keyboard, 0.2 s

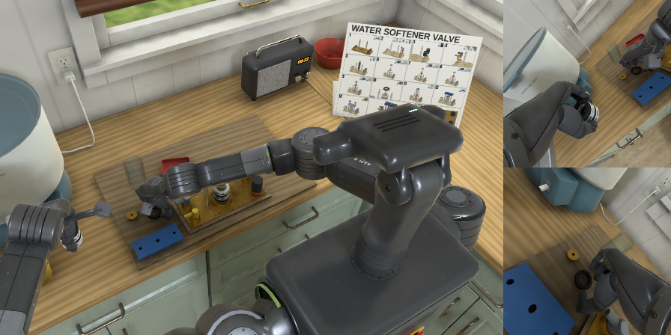R -215 975 683, -2 100 -2, -78 0 62, 32, tips 15 14 109, 16 79 110, 6 43 74, -10 40 65, -22 39 59. L -339 795 484, 1 100 0, 37 0 -93, 34, tips 15 -22 124, 24 -71 125, 6 -72 125, -10 -43 56, -22 -42 51. Base. Camera 994, 3 75 66, 100 -5 0

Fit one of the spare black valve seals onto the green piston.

R> f1 x1 thumb 0 0 -1 index 0 1 -1 middle 0 0 1 ring 0 0 2 L> x15
